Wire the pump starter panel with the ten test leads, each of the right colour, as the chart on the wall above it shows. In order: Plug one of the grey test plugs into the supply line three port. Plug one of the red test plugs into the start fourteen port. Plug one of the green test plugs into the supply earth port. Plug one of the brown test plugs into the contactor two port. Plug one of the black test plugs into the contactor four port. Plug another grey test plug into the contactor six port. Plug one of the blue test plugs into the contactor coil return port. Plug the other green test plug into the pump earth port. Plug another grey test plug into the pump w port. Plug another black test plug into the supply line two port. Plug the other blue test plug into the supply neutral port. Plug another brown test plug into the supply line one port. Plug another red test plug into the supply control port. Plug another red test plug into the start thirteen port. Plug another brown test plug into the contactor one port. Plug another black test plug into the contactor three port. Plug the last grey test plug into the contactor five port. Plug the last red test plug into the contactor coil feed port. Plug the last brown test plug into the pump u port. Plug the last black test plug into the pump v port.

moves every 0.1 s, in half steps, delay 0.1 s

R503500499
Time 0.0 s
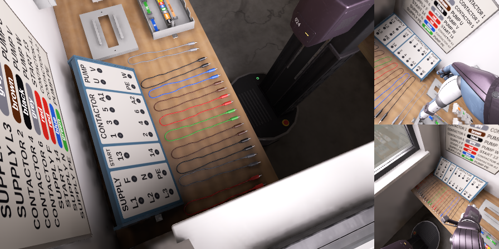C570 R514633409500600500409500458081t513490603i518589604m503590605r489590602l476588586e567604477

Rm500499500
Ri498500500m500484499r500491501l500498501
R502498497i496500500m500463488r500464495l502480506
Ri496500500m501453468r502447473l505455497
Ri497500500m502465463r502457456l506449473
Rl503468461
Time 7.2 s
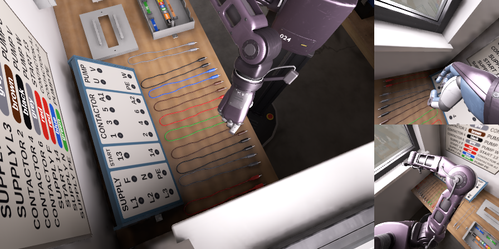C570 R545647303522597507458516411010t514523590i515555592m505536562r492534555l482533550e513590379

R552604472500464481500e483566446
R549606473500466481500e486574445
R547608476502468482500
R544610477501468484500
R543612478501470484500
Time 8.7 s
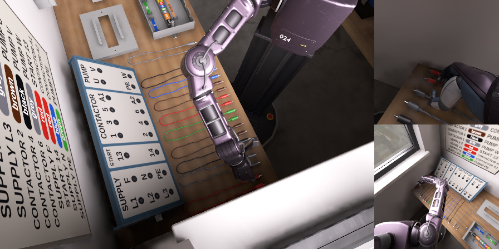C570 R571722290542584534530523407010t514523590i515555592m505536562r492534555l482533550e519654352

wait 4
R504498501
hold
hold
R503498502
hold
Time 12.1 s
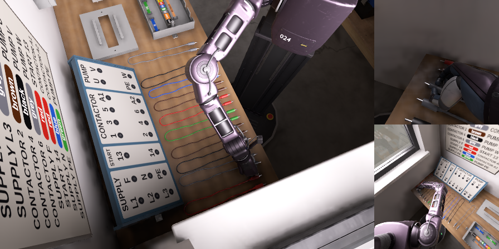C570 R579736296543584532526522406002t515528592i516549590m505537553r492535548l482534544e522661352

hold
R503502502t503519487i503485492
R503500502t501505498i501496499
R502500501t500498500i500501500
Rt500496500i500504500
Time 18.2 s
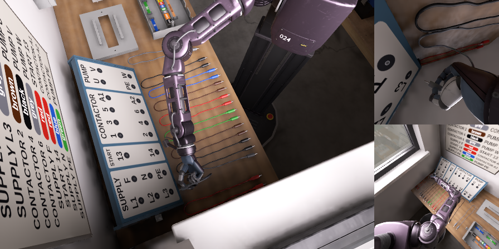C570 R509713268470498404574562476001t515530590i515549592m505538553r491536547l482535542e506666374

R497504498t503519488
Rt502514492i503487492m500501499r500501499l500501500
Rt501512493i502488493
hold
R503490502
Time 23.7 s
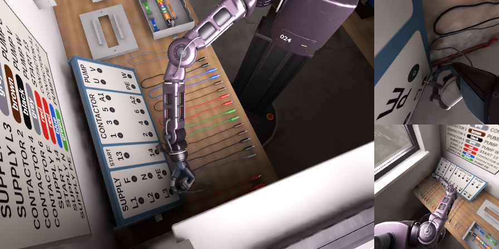C570 R504717266469502405576560476000t513531590i522550593m505538553r492537546l481535542e508665369

Ri502482486
Rt505513493i502486491m500501499l500501500
Rt505511494i502488493
hold
hold
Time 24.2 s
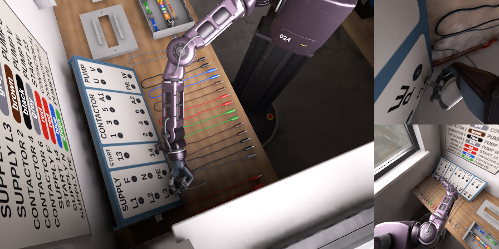C570 R504717267468502405576560476001t514531590i518550592m505539552r492537546l481536542e508665370

Rt504513493i500485490m500499501
Rt504515491i499483488
Rt505516491i501483488
Rt506519488i504482487
Rt506522485i505480484l501499501
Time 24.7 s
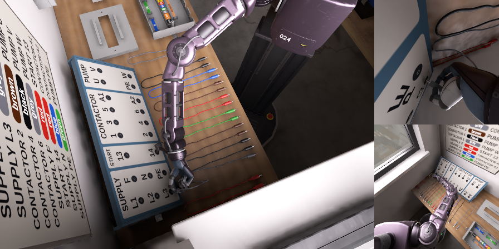C570 R503717267468502405576560476001t514530590i516549592m505538553r492537546l481536542e508665370

R502502501t506526480i506477480
R499506504503502499500
R500508507506504499500
R498508506506504499500t507526480
R495508504506506499500
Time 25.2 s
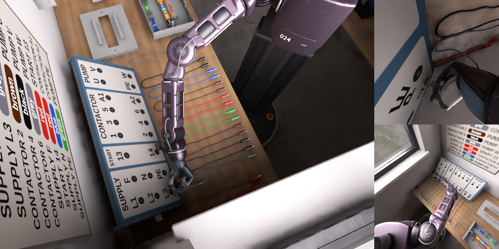C570 R503717267467504406576560476000t513531590i515549592m505538553r492537546l482535543e507665370

R489508502507506497500
R486508500507504497500i507476479
R483508501
R479510498502502501500
R478512497
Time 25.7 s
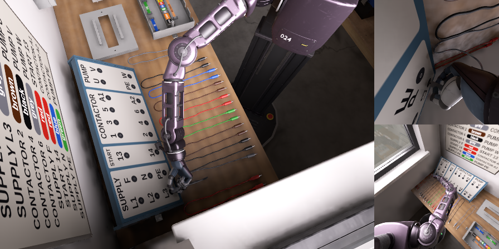C570 R502719267465508407576560476000t514531590i515550592m505538553r492537546l482535543e508663368

R477512499
Rt507524482
R490508501t506524481i507474479
R505502503
R509500504
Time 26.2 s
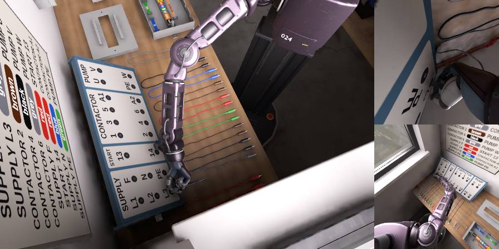C570 R501719267464508407576560476000t514533589i515552592m505538553r492537546l482535543e509663368

hold
hold
hold
hold
hold
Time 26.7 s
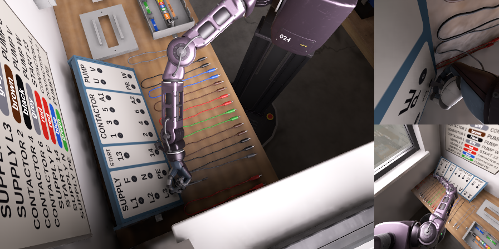C570 R501719267464508407576561476000t514533590i515551592m505538553r492537546l482535543e508664369

hold
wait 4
R506498502t505524481r500500501
R508496503t503516488i504480487m500499503r500498502l500500501
Rt501502497i501493496m500500505r500498506l500499502
R509494504t501494501i500502500m500498507l500499504
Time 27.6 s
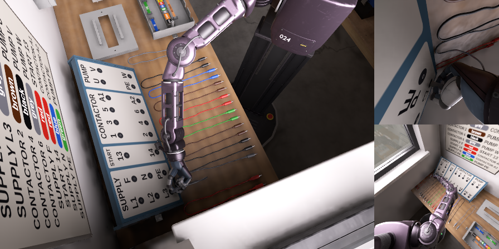C570 R501719268464508407576561476000t514532590i515551592m505537553r492536547l482535543e508664369

R517486504496498502500t501493501m500499506
R523480505493496503500t500494501i499503500m500500505
R518486505493496503500t500497500i500502500r500500502l500500501
Rt500499500i500501500l500500501
Rt500501500i500499500l500500501
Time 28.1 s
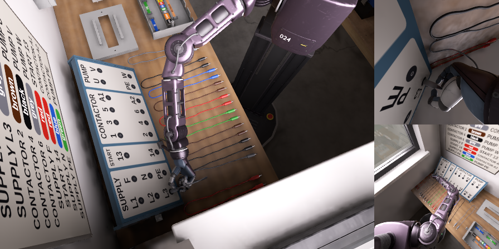C570 R505717268466505406575561476008t515524591i515554592m505536562r492535553l482534547e506665372

Ri500499500r500500501l500500501
Rl500500501
Rr500499501l501499502
hold
Rt500504500i501495500
hold
Ri501495500
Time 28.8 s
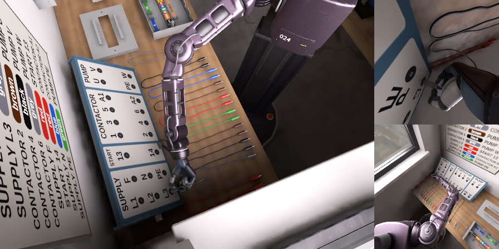C570 R505717268466505406575561475005t515527591i515551592m505537562r492534555l482533550e506665372

Rt500502498i500496498
Rt502514492i503485491m500500498r500500498l500500499
Rt503523484i505478482m500500497l500500498
R502498501t504526481i506476479r500500497
R497500501503502499500t503523484i505478483m500500497l501500498
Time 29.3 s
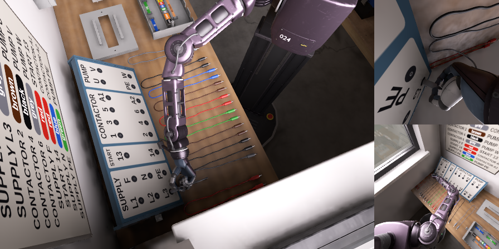C570 R505717268466505406575561475001t515529590i515548591m505537560r492534553l482533548e506665372

R491504499506502499500t503520488i505481487r500500498l501501498
R485506497506504499500t502515491i503484490m500500497r500500498
R481510497t503517490i504482488r500500498l500500498
R475512498t504520488i505479486m500500497r500500498l500500498
R469514496t504522486i505477483r500500498
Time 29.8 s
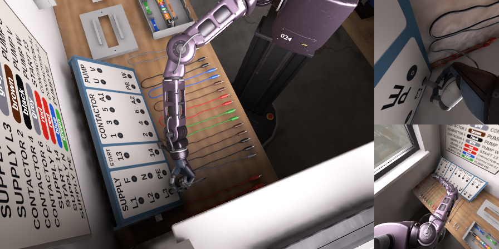C570 R504717268465507407576561476000t513530589i515549592m506537556r492534550l482533545e507663370

R464516496t505524483i506475480m500500498r500500498l500500498
R463518495t507525481i507474477m500501498r500501498l500501498
R464518496t508524483
R474516500t508522486
R489510502r499501499l500501500
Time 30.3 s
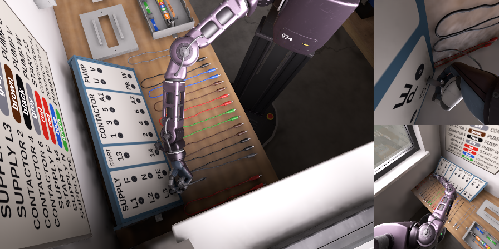C570 R502717267465507406576560476000t511534586i515551592m505538553r492535548l482534543e508663368

R504506505
R508504506
hold
hold
hold
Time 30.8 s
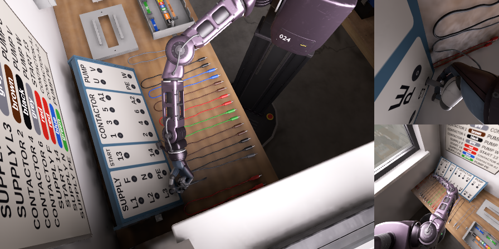C570 R503717267464507407576561476000t512533587i515550592m506538553r491535547l482535543e507663370

R504502505t507520487i507474479r500501500
R504500505t505511495i504483489m500499503r500500502l500500501
R506498506t503497502i501498497m500500506r500499507l501498505
R506498506t502491503i499505499m500499508r500499505l501498506
Rt502490503i500506498r500499504
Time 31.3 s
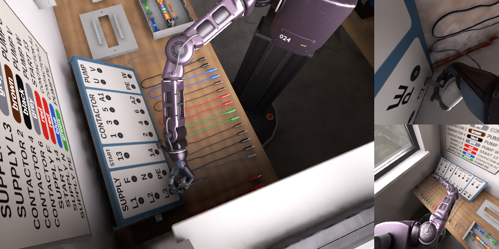C570 R503717268464507407575561476001t513530589i515551593m506537557r491534551l482534546e507663370

R505496503t501492502i499505499m500500504r500500503l500499504
R511494509t501497501i500502500l500500502
R517488518t500501500l500500501
R531470533r500500501
R547448545
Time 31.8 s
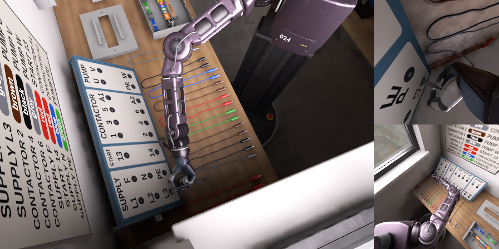C570 R505716270464508407575561476011t515523591i515556591m506537562r491534555l482533550e505664373

R553432561
R551428575502504497500
R545434577511514483500e471486572
R537444578523524469500e477480557
R534456573528530461500e482476541
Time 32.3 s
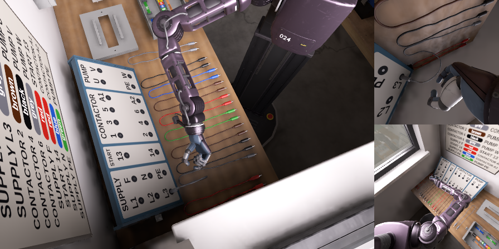C570 R516700287459515410578557474010t515524591i515556591m506537562r491534556l482533550e497662390

R530468568531534460500
R526476563531534460500
R524482561532536459500
R524488559530536458500
R525494557530536458500
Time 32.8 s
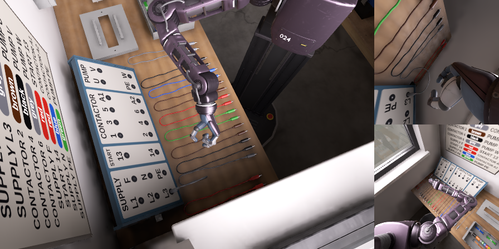C570 R522694304447552433585537462010t515524591i515556591m506537562r491534556l482533550e493657398

R526498555532534459500
R526502555532534459500
R524506554532534459500
R527510554532536459500
R528514552531536460500
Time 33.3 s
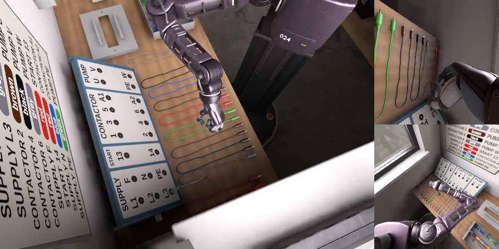C570 R528696320457584466581519444010t515524591i515556591m506537562r491534556l482533550e492654401

R528518552531534460500
R528520552531534460500
R528522552532534459500
R530528553531534460500
R532532553529534459500
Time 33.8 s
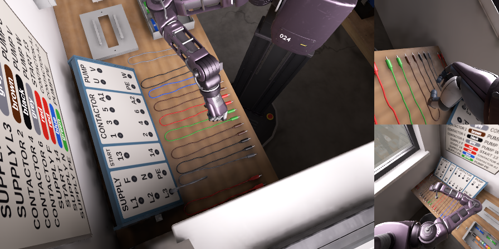C570 R535701334484599501566511426010t515524591i515556591m506537562r491534556l482533550e492655406

R532536553529534459500
R532540553531534460500
R532546550531534460500
R533552548531534460500
R528560540525530466500
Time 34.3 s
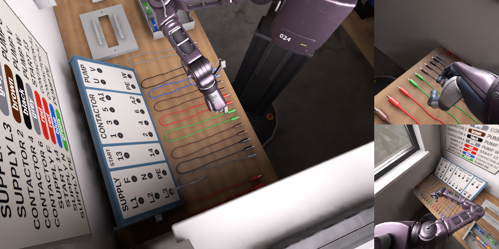C570 R544711348522594526546513412010t515524591i515556591m506537562r491534556l482533550e493657414

R526562534520522473500
R517542518513512484500
R508516506
R503502499500502500500
hold
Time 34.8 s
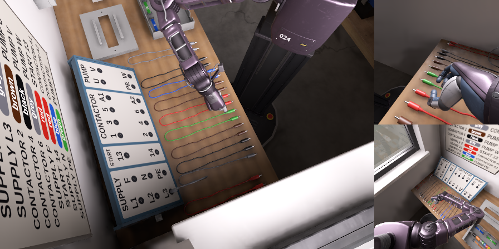C570 R549721354541585533536518408010t515524591i515556591m506537562r491534556l482533550e494661418

hold
R519522515503502502500e501504498
R536546529508506503500
R540556534508506503500
R530552527
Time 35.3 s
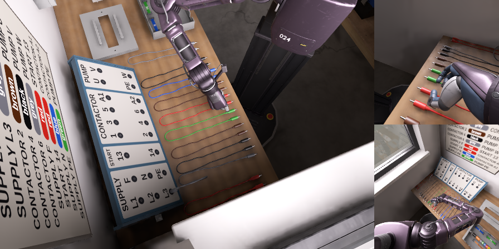C570 R553727357541585534533521408010t515524591i515556591m506537562r491534556l482533550e494662418

R518544517502500501500
R510536507502500501500t500503500i500496500
R504522501t500505498i501494498m500500499r500500499l500500499
R504510498t500503500i500496500m499500500r500499500
R502504497t500502500i500497501
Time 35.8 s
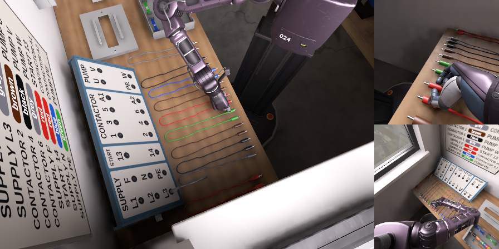C570 R556736360540584535532523408005t515527590i515552591m506537562r491534555l482533550e497667417

R503502495i500497501m500500501
R503502495t500502500i501495500
R502502497t500503500i501495500l500500501
R501502498t500503498i500496498
Rt501514492i502488492m500500498r500501498l500500499
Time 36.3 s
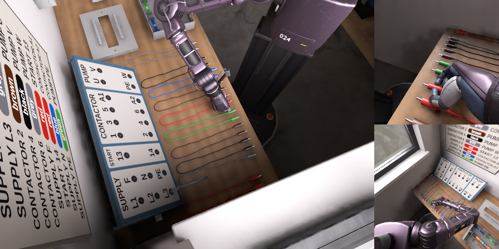C570 R556736360540585535532523408003t515527591i516548593m505537563r491533556l482533550e497668417

Rt503522485i505481484m500500497r500500497l501500498
Rt504525482i505478481
Rt503523485i504480484m500500497r500500498l501501498
Rt502519489i503483489r500500498l501500498
Rt501514492i502488493m500500497r500500498
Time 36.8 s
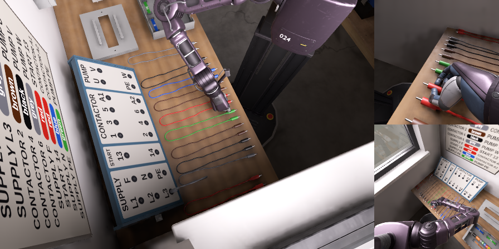C570 R556736360540585535532523408002t515528592i516548592m505537559r492534553l483533548e497668417

Rr500500498l500500498
Rm500500497r500500498l500500498
R501502498
Rm500500498r500501498l500500498
Rt501516491i502487492m500500498
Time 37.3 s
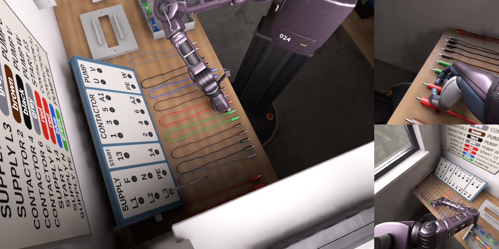C570 R556736360540585535532523408002t515528591i516548592m505537555r492533550l482533545e497668417

Rt502518489i503485490r500501498l500501499
Rt502520487i503483488m500501498
Rt503522484i505481485r500501499l500501499
Rt502518489i504484490r500501499
Rt501514492i502488493l500501499
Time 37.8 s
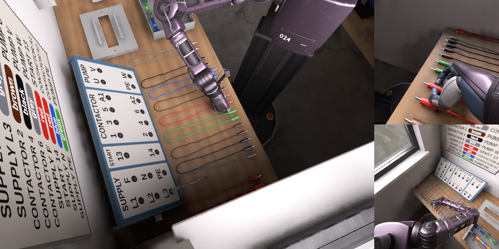C570 R556737360540585535532522408003t516528591i515548592m505538552r492535547l482534543e497668417

Rr500501499
Ri502488492
R503500499
hold
hold
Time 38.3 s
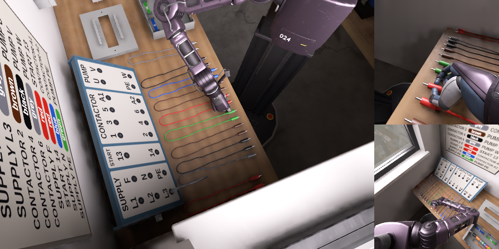C570 R556737359540585535532523408002t515528591i517548593m505538552r492536547l482535542e497668417

R501496498
R498472496
R494444491498498503500
R488426482490488512500
R482424473481478526500t502516491i502485490
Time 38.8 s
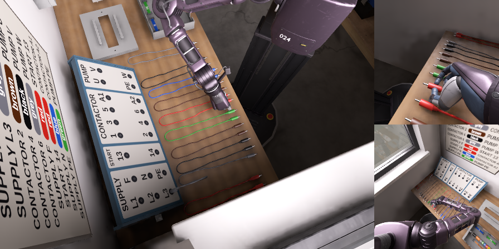C570 R555729358539586534533522408002t515528591i516548593m505538552r492536547l482535542e496666417

R475434469472470534500t503519489i503483488
R473448468470466538500t502516491i502485490
R473458468470466538500i503486490
R474464466471466541500t502514493i502488492
R473470468469466540500
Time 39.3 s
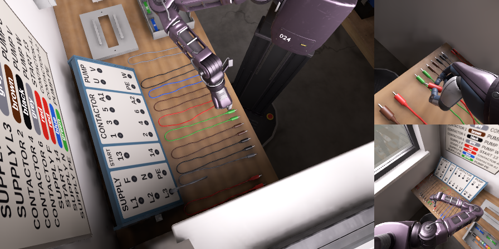C570 R547716350504598518551513415002t515528591i515548593m505538552r492536547l482535542e493660414

R473474468469464540500
R470478468469464540500
R470480468468466541500i499487491
R469484467469466540500
R469486467469466540500e497488505
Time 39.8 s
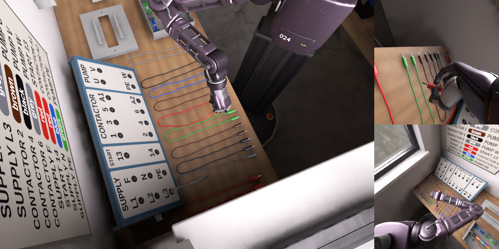C570 R537709340466592483572514432002t515528591i518548593m505538552r492536547l482535542e493658413

R467488466469464540500
R466490468468464541500
R464492467468466541500
R464494467469466540500
R463496466469466540500t503513493i500487491
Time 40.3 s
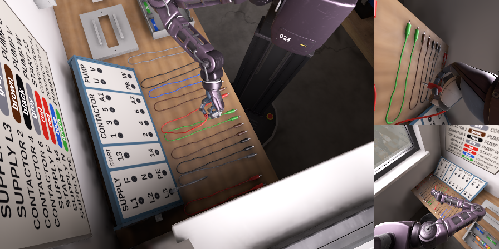C570 R529706332449571451583524449002t515528591i518548593m505538552r492536547l482535542e492656415

R458498465469466540500
R457500464468464541500
R455502463469464540500
R452506461469464540500
R447508457469466540500
